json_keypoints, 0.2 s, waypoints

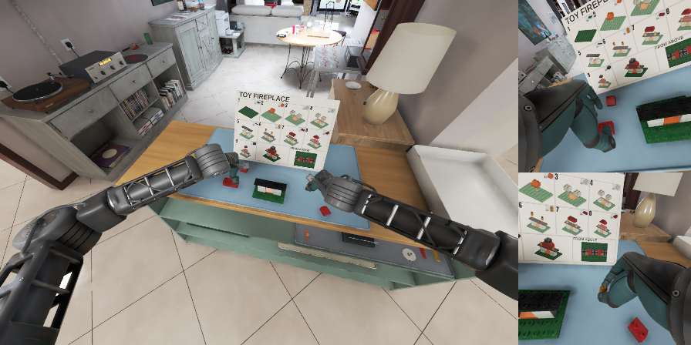R 632 -91 76, 15 39 -91, 93 -37 -1, 0, tips 15 39 123, 16 64 125, 7 44 67, -10 41 59. L 615 181 98, 4 -14 -99, -97 -25 0, 22, tips 16 -21 106, 16 -73 107, 7 -44 74, -10 -40 66. Base. Camera 234 16 618, 61 13 -78, 21 -98 0
{"right": {"points": [614.2, -137.4, 184.9, 622.5, -87.0, 75.9, 641.4, -94.5, 75.7], "thumb": [15.3, 38.7, 123.4], "index": [16.0, 64.2, 124.8], "middle": [6.6, 44.0, 67.0], "ring": [-9.8, 40.8, 58.7]}, "left": {"points": [610.3, 198.1, 216.8, 594.3, 175.4, 98.2, 635.3, 186.2, 98.2], "thumb": [16.5, -21.2, 106.3], "index": [16.5, -73.2, 107.4], "middle": [6.6, -43.9, 73.9], "ring": [-9.8, -40.0, 65.6]}, "base": [0.0, 0.0, 0.000]}

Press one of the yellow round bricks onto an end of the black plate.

{"right": {"points": [607.9, -91.1, 196.5, 611.5, -40.4, 87.4, 630.7, -46.1, 87.2], "thumb": [17.1, 50.9, 119.0], "index": [17.4, 52.8, 121.6], "middle": [6.6, 44.0, 64.5], "ring": [-9.8, 41.3, 57.6]}, "left": {"points": [612.3, 253.7, 215.2, 602.1, 222.6, 97.9, 641.0, 239.1, 97.7], "thumb": [16.6, -21.5, 105.9], "index": [16.3, -73.7, 108.2], "middle": [6.6, -43.3, 73.3], "ring": [-9.8, -39.8, 65.5]}, "base": [-0.2, 0.0, 0.000]}
